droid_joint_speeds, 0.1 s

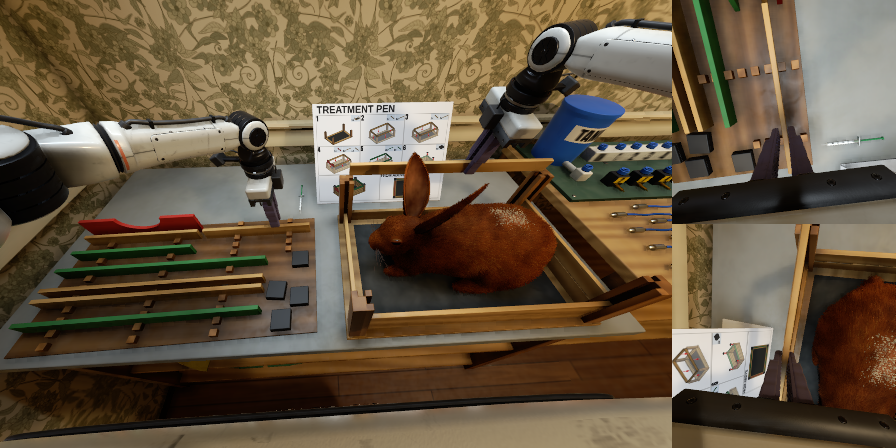R joints 109 46 -114 68 103 -75 -71, 608 -370 997, 19 2 -98, -98 0 -19, 9. L joints 91 21 -107 66 98 -75 -44, 569 144 868, 0 0 -100, 100 3 0, 15. Torso joints 376. Base. Head -3 50. Camera 147 -4 1341, 64 -3 -77, -5 -100 0

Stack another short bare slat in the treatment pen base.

[-0.04, 0.02, 0.02, 0.01, 0.01, 0.04, -0.01, 1.00, -0.06, -0.02, -0.01, -0.04, -0.03, 0.05, -0.01, 0.88, 0.000, 0.000, 0.000, 0.00, 0.00, 0.00]
